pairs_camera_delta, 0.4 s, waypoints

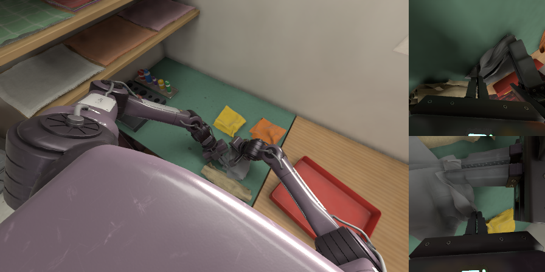R 145 56 818, -22 2 97, -70 -70 -15, 2. L 103 132 775, 57 70 42, 82 -49 -29, 3. Base. Head 35 59. Camera 762, 0 -51 -86

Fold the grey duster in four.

R: position x=+24 y=-7 z=-34 rotation rx=-1.7 ry=+0.1 rz=-0.1 grip=-2 | L: position x=+22 y=-7 z=-32 rotation rx=+0.7 ry=-0.6 rz=+0.9 grip=-2 | base forward=+0 left=+0 turn_left=+0.0
